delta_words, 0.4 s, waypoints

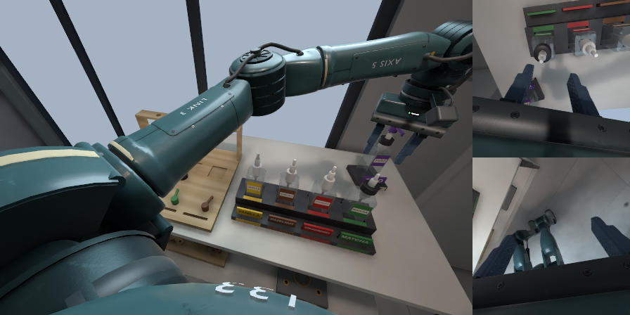R 468 187 -69, 0 100 0, 51 0 -86, 110. L 333 260 321, 0 100 1, -82 0 58, 50. Base. Head 39 40. Camera 1337, 0 65 76, 100 0 0

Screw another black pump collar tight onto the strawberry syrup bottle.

R right 0 L left 95 up 15 away 30 ccw 37 open 7
